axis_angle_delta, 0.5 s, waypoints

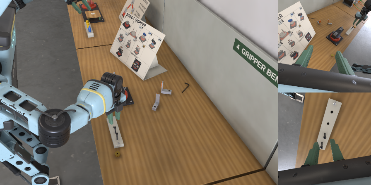R 482 -273 111, 0 0 -100, 87 50 0, 30. L 466 393 370, 44 -69 -57, -84 -54 0, 60. Base. Camera 345 -1103 938, 23 75 -63, 96 -29 1

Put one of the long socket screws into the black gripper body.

right position: 0.0 0.1 -4.5; rotation: 0.86 -0.24 -0.45 0.2
left rotation: -0.71 0.60 -0.37 0.1
